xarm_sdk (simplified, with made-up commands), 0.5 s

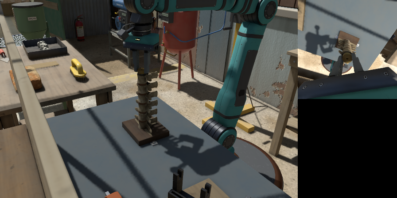R 477 46 263, 0 0 -100, 65 -76 0, 27. Camera 794 828 579, -36 -81 -46, -91 40 0
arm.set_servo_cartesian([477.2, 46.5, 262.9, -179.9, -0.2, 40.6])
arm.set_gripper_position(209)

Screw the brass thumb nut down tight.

arm.set_servo_cartesian([477.0, 46.2, 261.9, -179.9, -0.1, 14.5])
arm.set_gripper_position(1)
